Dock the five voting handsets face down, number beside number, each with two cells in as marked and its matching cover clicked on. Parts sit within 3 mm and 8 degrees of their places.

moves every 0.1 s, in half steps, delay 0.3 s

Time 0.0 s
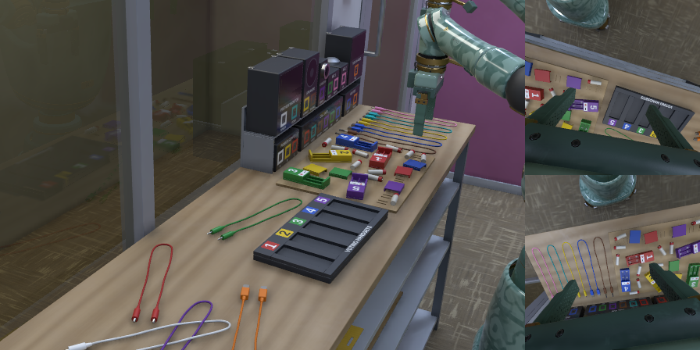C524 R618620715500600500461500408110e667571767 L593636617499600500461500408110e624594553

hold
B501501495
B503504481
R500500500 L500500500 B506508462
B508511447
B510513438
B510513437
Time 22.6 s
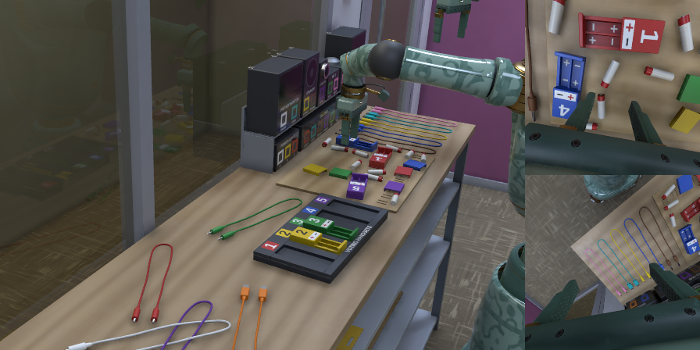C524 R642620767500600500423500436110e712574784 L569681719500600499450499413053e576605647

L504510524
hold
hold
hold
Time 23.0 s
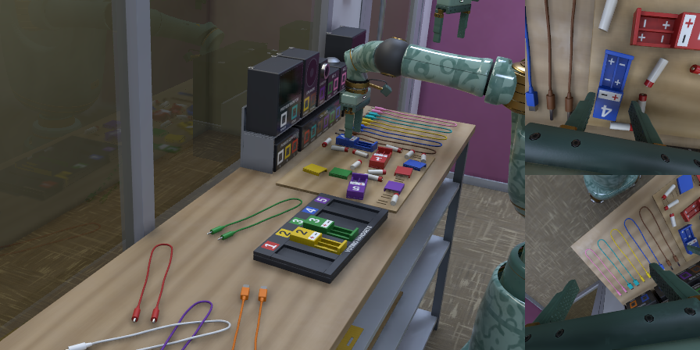C524 R642620767500600500423500436110e712574784 L571683729500600499450500414053e581608660

hold
hold
L499498499
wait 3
L501510501
L501520504
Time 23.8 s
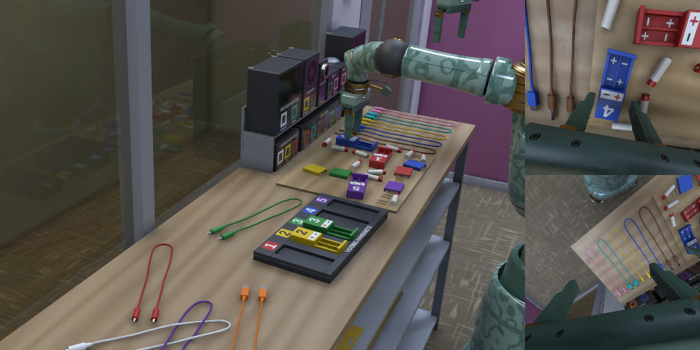C524 R642620767500600500423500436110e712574784 L571683729500600500450500414053e581608659

L501522504
L501516501
L501510499
L501506499
hold
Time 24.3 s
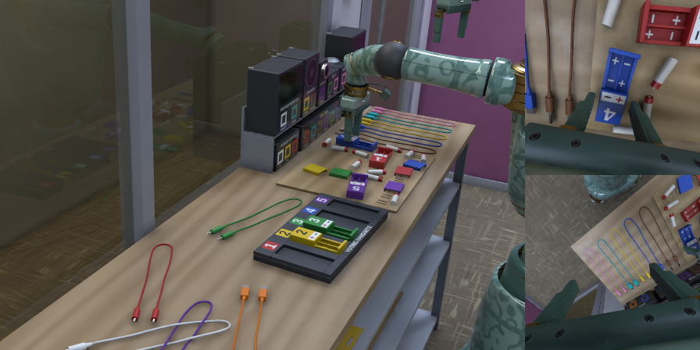C524 R642620767500600500423500436110e712574784 L571686730500600500450500414053e581611661

hold
L500498500500498500481
hold
L501498499500500500500
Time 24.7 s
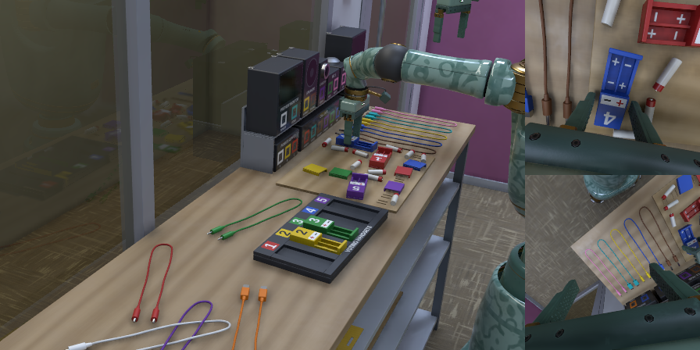C524 R642620767500600500423500436110e712574784 L571688730500600500450500414053e581612661

hold
hold
L500500500500500500492
hold
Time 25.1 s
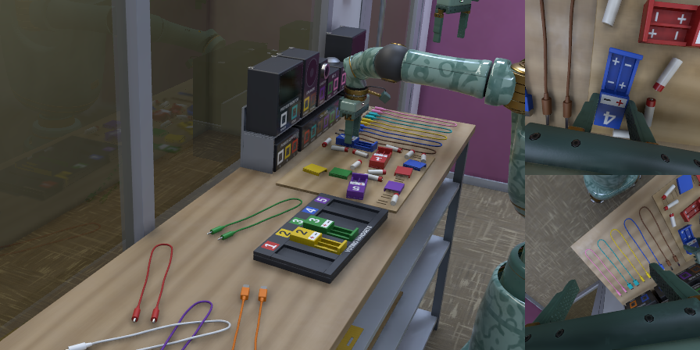C524 R642620767500600500423500436110e712574784 L571688730500600500450500413041e581612661

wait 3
L501468499
L500442497
L497444483
L496468462
L487484428499500501500
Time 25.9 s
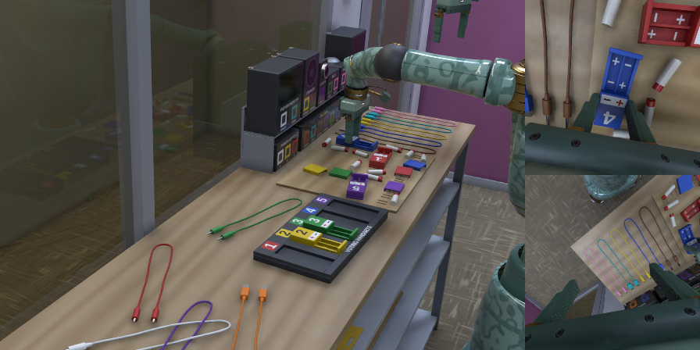C524 R642620767500600500423500436110e712574784 L571684730500600500450500413041e581608660

L482490400
L481496378499500501500e471476388
L479498371497500503500
L478500370
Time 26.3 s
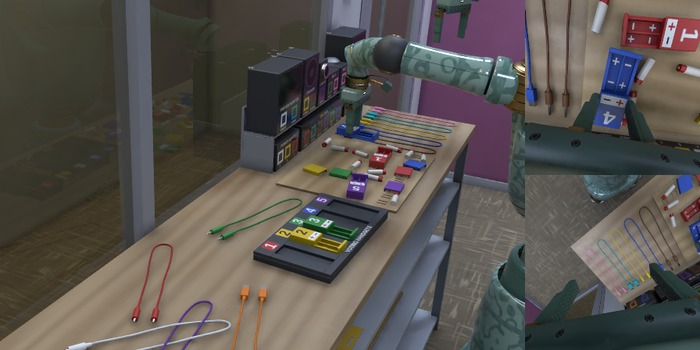C524 R642620767500600499423500436110e712574784 L569678719499600500450499413041e576603646

L478500370497498503500
L476500368
L476498368497500503500
L478500370497500503500
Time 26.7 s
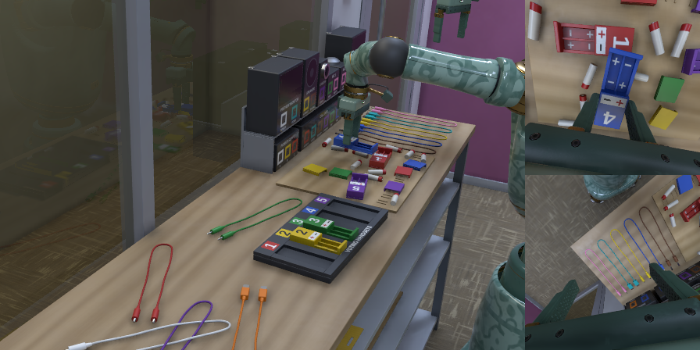C524 R642620767500600499423499436110e712575784 L564677694497600499450498413041e573601621

L478500370
L478500370497500503500
L476498368497500503500
L476500368497498503500
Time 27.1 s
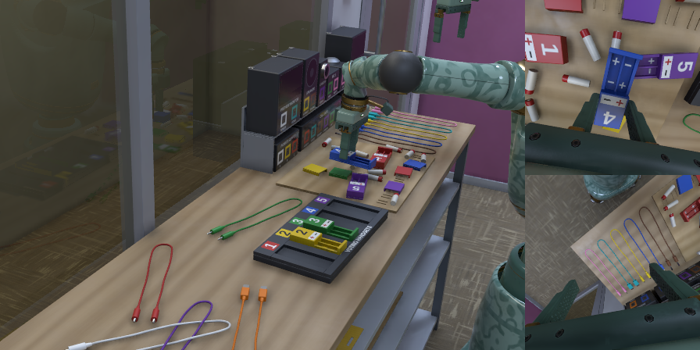C524 R642620767500600499423500436110e712575784 L559677667494600499451496413041e577604596

L475500370497498503500
L475500370496500504500
L476500368
L478504375497500503500
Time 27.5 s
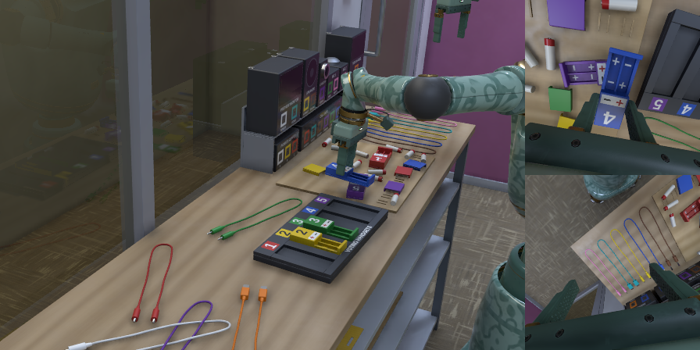C524 R642620767500600499423500436110e712575784 L553677637492600498451494413041e589611574

L479510385497498503500
L485516414e543524472
L489520443497500503500e528522483
L494514475e514514492
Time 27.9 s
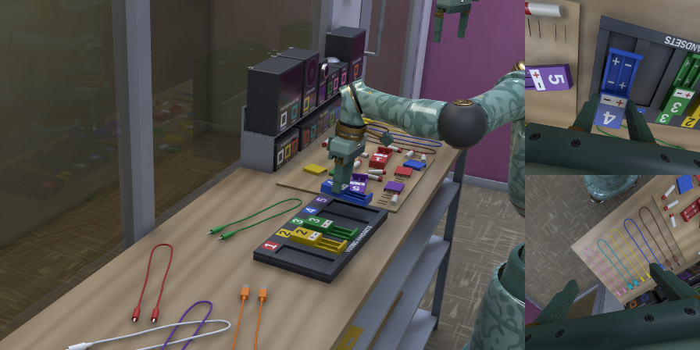C524 R642620767500600500423500436110e712575784 L549678615491600497451493413041e603618561

L499506490e503500497
Le500498500
hold
hold
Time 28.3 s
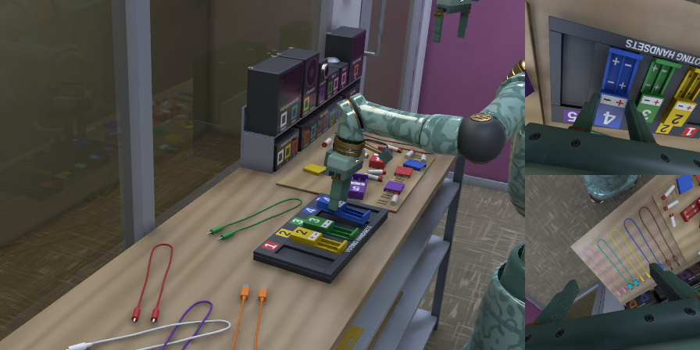C524 R642620767500600500423500436110e712574784 L547681605489599496452491413041e606620558

L500502500
L497504500
L497506500
L500506500
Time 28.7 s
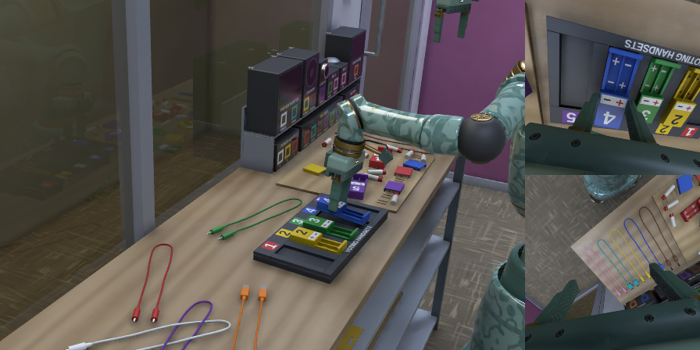C524 R642620767500600500423500436110e712574784 L547682605489599496452491413041e606620558

L506504500
L508502500501500499500
L506504500507500493500
L500508500510498487500
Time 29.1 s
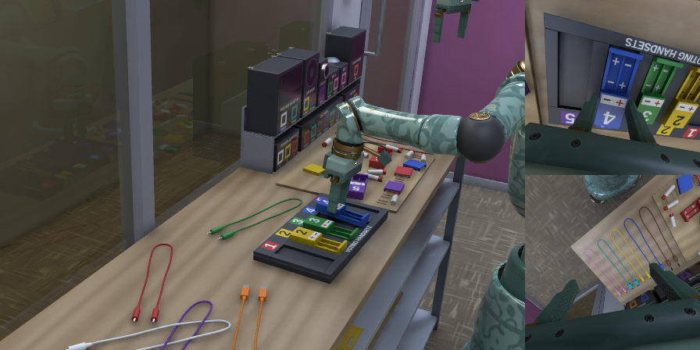C524 R642620767500600500423500436110e712574784 L546683605489599496452491413041e606620558

L500512500507498484500
L499512501501500487500
L499510501500500492500
L499506501
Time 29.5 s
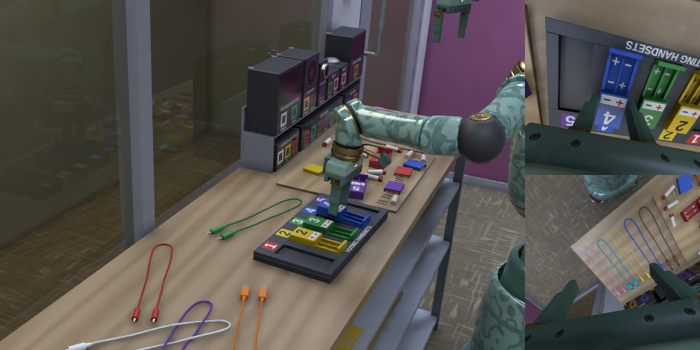C524 R642620767500600500423500436110e712574784 L547685604497600500452498412041e605620559

L500504500
hold
hold
hold
